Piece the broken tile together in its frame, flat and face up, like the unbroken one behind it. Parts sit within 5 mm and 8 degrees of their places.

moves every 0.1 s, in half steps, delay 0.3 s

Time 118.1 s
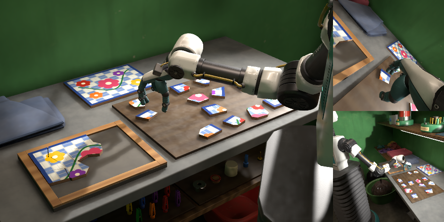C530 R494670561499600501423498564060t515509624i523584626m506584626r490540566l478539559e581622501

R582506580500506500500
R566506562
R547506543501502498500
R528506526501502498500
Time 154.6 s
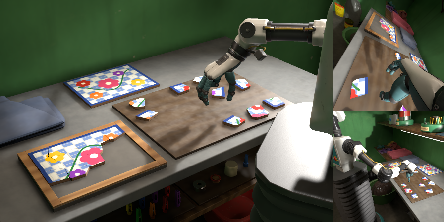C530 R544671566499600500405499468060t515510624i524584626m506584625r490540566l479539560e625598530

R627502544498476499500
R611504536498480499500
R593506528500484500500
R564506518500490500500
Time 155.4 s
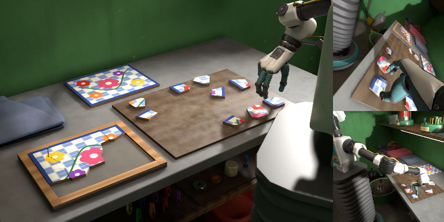C530 R581674581499600500416499446060t515510624i524584626m506584625r490540566l479539560e627584535

hold
hold
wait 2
R498494495
hold
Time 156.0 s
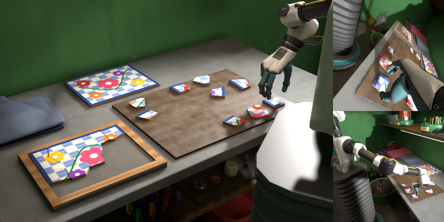C530 R582674581500600500416500446060t515510624i524584626m506584625r490540566l479539560e627585534

hold
hold
R499516497
R499536497
R498538495
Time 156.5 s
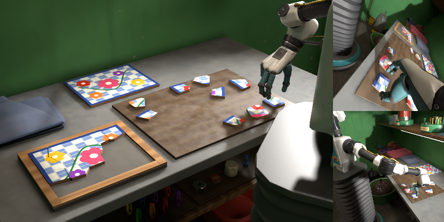C530 R582674581500600500416500446060t515510624i524584626m506584625r490540566l479539560e627584534

R497526497
hold
R498500495
R500496496
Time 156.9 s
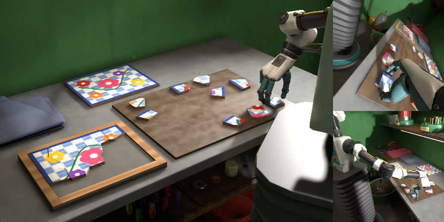C530 R582682581500600499416500446060t515510624i524584626m506584625r490540566l479539560e624595532

hold
hold
Rt500512500i500489500m500488500
hold
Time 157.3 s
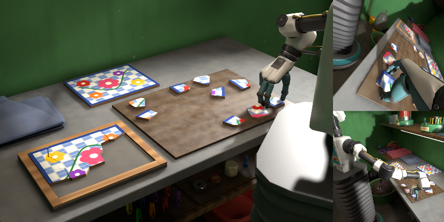C530 R582682581500600500416500446060t515510624i524584626m506584625r490540566l479539560e624596532

Rt500512500i500488500m500488500
Rt500502499i499500499m500501499r500500499l500500499
Rt501508499i499499499m500500499r500500497l501500498
Rt501510499m500499499l501500497
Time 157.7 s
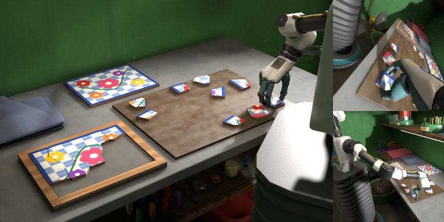C530 R582682581500600500416500446048t515514625i524576626m506577626r490540566l479539560e624596532

R500492496t501510499i500495499m500496499r500500497
R498488495m500495499r500500497l501500497
R498480495r500500497
R499472497r500500497l501501498
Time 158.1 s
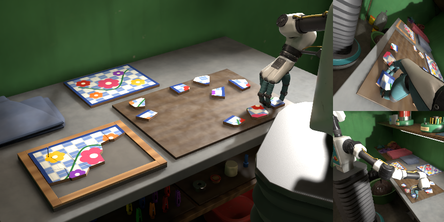C530 R582682581500600500416500446047t515516624i524578625m506578625r490540563l479539557e624595532

R501464498r500500497l500500498
R499460497
R500468496r500501497l500500498
R500482496
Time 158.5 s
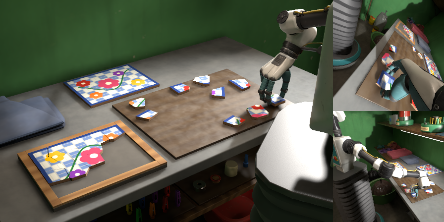C530 R582678581500600500416500446047t515516624i524578625m507578625r491540560l479539554e626590533

hold
Rr499501499l500501499
hold
B500499501
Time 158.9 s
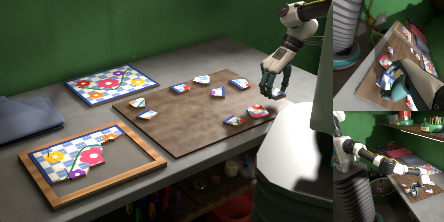C530 R582674581500600500416500446047t515516624i524578625m507578625r490541557l479540552e627585534

Rr500502499l500501499 B499496508
B497491520
B495485535
B493479548
B492474559
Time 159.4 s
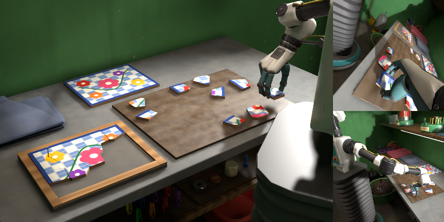C530 R578674582500600500418500443047t515516624i524578625m507578625r490543556l478541551e625585537

B492471566
B492469570
B491469571
B491469570
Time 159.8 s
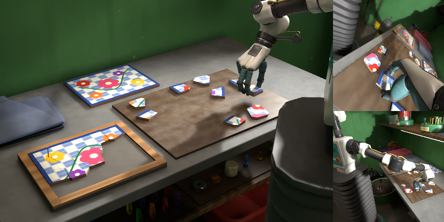C530 R554674590500600500431500428047t515516624i524578625m507578625r490543556l478541551e611585552

B492472564
B494476555
B495481544
R499494493502500501500 B496487531
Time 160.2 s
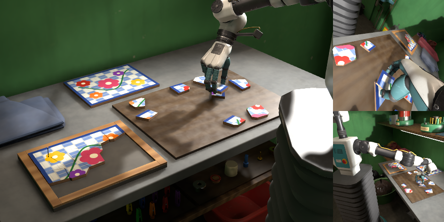C530 R531674592500600500445500417047t515516624i524578625m507578625r490543556l478541551e591585567

B497493517
R503492493
hold
hold
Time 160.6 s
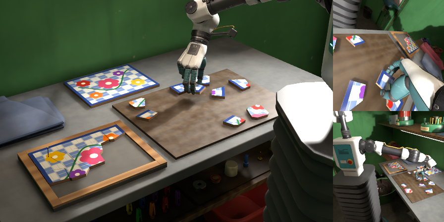C530 R517675592500600500454500411047t515516624i524578625m507578625r490543556l478541551e580584573

hold
hold
hold
hold
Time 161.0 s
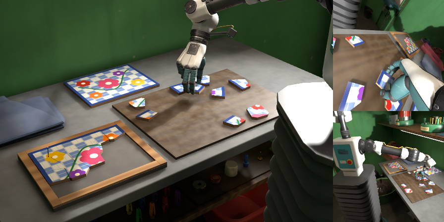C530 R518674591500600500454500411047t515516624i524578625m507578625r490543556l478541551e580584573

hold
hold
R484490471500502500500
R465486445499506502500
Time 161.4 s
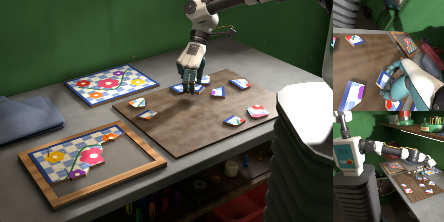C530 R518674591500600500454500411047t515516624i524578625m507578625r490543556l478541551e580584573

R445486416499510502500
R433488400499512502500
R425490388497512501500
R424492390497514501500
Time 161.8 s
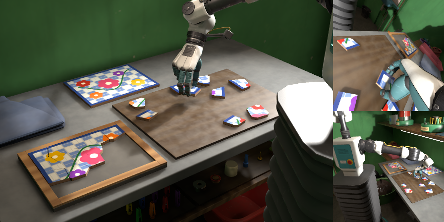C530 R511673582499600500450499413047t515516624i524578625m507578625r490543556l478541551e579581574

R423492389497514503500
R424494392498514504500
R423496389498514504500
R423496389499514502500
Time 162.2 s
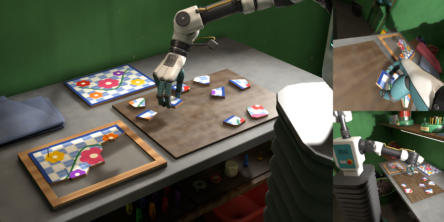C530 R493672556498600498442497419047t515516624i524578625m507578625r490543556l478541551e580593570

R424496392499514502500
R424498392499514502500
R424500392499512502500
R424500392499512502500
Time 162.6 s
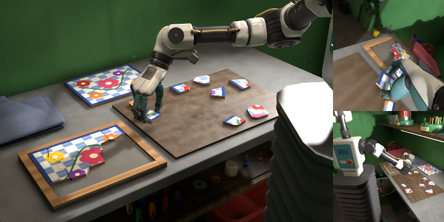C530 R477671533497600497434495425047t515516624i524578625m507578625r490543556l478541551e574619553

R424500390498514504500
R425500388498514504500
R425500388499514502500
R426500390499512502500
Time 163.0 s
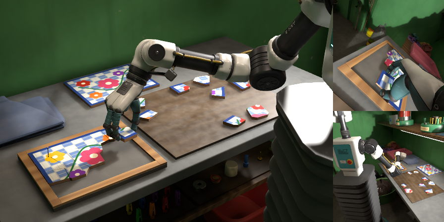C530 R463672513496600495428494431047t515516624i524578625m507578625r490543556l478541551e559635527

R427502393498512504500
R427504393500512504500
R437504406501512503500
R448502424501510503500
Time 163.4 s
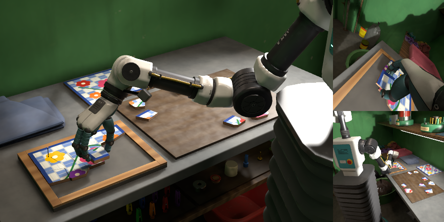C530 R447673490494600494422492438047t515516624i524578625m507578625r490543556l478541551e545635501

R466504450498508504500
R480504467
R492504483
R499498493
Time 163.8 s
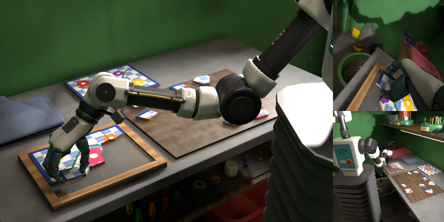C530 R435674473493600495418491444047t515516624i524578625m507578625r490543556l478541551e537630486

hold
hold
hold
hold
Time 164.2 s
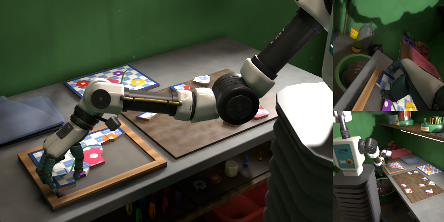C530 R434675471492600494418490444047t515516624i524578625m507578625r490543556l478541551e536629485

hold
R502498501
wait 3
R502502501500502500500
R501506503499502502500
R501512503
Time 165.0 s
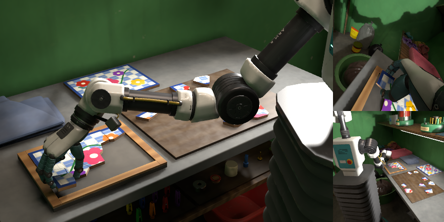C530 R434675472492600494418490444047t515516624i524578625m507578625r490543556l478541551e536629485

R502514501
R503512499
R501508498
hold
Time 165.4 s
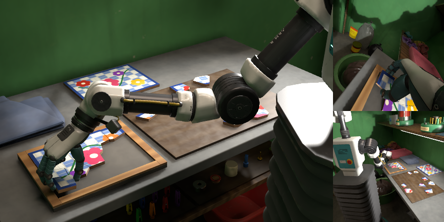C530 R434678472491599494417489445047t515516624i524578625m507578625r490543556l478541551e536629486

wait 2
Rt501507499i500497500m499496499
R503498499t500502500i500499500m500499500
Rt500499500i500501500m500501500
Rt500497500i500503500m500503500
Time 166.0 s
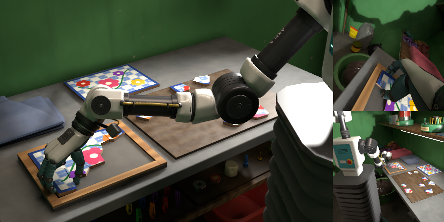C530 R434680472491599494417489445048t515515624i524578625m506578625r490543556l478541551e536629486

Rt500497500i500503500m500503500
Rt500497500
hold
Rt500497500
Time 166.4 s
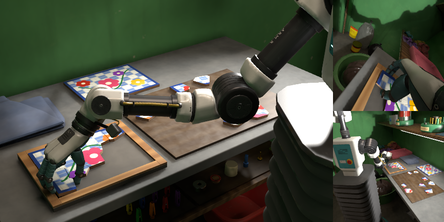C530 R434680472491599494417489445051t515514624i524580625m506580625r490543556l478541551e536629486

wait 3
R503494499t500497500
R503490499
R501478498t500499500r500499501l500499501
R502468496t500501500r500499502l501498503
R502460496505500494500r500498506l500499505
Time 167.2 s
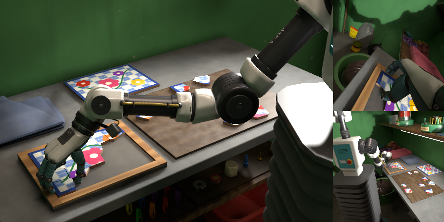C530 R434679472491599494417489445056t515510624i524581625m506581625r490543556l478541551e536629486

R500458496510500487500r500499504l500499504
R499468497t500501500
Rr500498503l501500502
Rr500498503
